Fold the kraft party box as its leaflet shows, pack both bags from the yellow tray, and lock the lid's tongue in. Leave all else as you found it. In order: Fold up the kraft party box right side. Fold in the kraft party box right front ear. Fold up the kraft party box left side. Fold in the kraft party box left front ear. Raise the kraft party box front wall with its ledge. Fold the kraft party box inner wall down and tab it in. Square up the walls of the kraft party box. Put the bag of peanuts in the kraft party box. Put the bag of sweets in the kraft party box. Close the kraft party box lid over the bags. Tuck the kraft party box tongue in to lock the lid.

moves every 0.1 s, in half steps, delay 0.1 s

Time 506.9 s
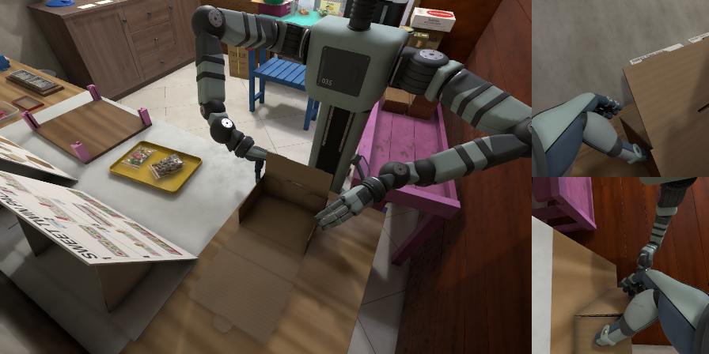C547 R511633372532580449594467508077t507492603i517581606m503581605r490583602e463556442 L539625339427568490542556572072t513503604i517418605m503418605r490417602e650582364

R505488493524494472500t499529501
R504488491525494474500t501529501r499498501 L488498511502496504500t518493500
R506490490527494475500t503529501 L488500511t519495500
R506494490529494474500t505529501r498496501 L488500511504498503500t519497500
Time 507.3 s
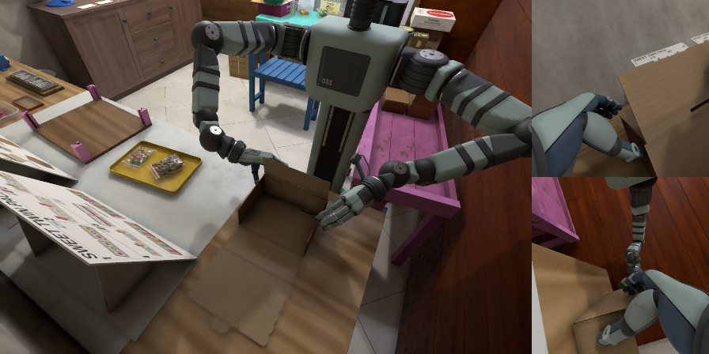C547 R510631371547581465587451501075t505494603i517581606m503581605r491584602e461565442 L539624339427568489540555573068t510499605i517418605m503418605r490417602e650582364

R505496488530496476500t506528502 Lt520498500
R505496488531496477500t507528502r497495500 Lt521500500
R508498489532498479500t507528502r497494500 L488498513503496505500t522500499
R511500490533498490500t507528501r496494501 Lt522500499
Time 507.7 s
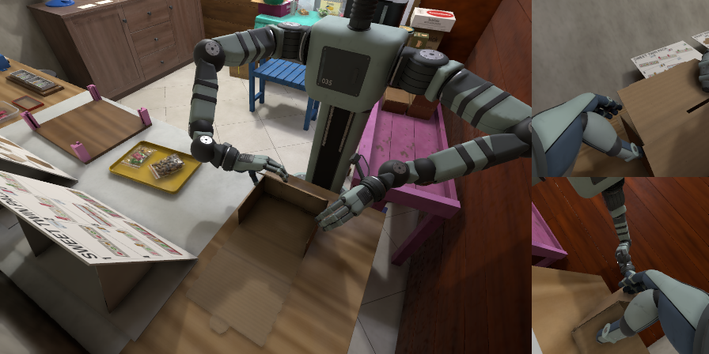C547 R509630369559579485579440490074t508495604i517581606m503581605r491584602e462576439 L539625338428568489540555573068t509499605i517418605m503418605r490417602e650582364

R513500491531498500500t504526501 L488498513502500504500t523500499
R516500492521498501500r497495501 L488496513497510508500
L488494515488522513500
Rt497524501r498497500 L486494516486528516500t523498500
